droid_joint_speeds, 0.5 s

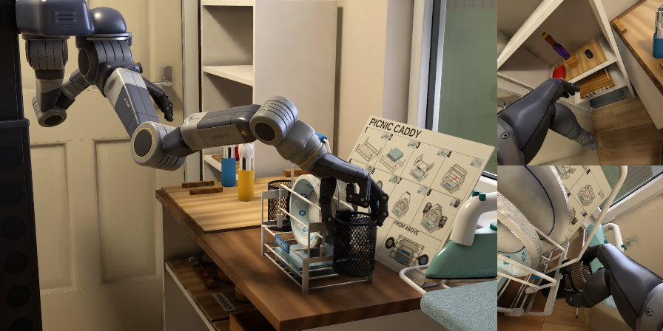R joints 88 63 -20 42 47 -65 -59, 289 -831 145, 4 -28 -96, 92 -37 14, 70, tips 15 5 124, 23 90 125, 6 91 125, -10 43 56, -22 42 51. L joints 69 50 -74 131 38 -98 38, 405 220 177, 0 0 -100, -100 0 0, 96, tips 15 12 123, 21 -106 124, 4 -106 125, -13 -107 122, -28 -104 102. Torso joints 560. Base. Camera -526 -1711 530, 54 81 -23, 83 -55 0

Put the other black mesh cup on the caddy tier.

[-0.02, 0.02, 0.03, -0.14, 0.03, 0.03, -0.05, 0.42, 0.000, 0.000, 0.000, 0.000, 0.000, 0.000, 0.000, 0.000, 0.000, 0.000, 0.000, 0.000, 0.000, 0.000, 0.000, 0.00, 0.00, 0.00, 0.00, 0.00, 0.00, 0.00, 0.00, 0.000, 0.000, 0.000, 0.000, 0.000, 0.000, 0.000, 0.000, 0.000, 0.000, 0.000, 0.000, 0.000, 0.000, 0.000, 0.000, 0.000, 0.000, 0.000]
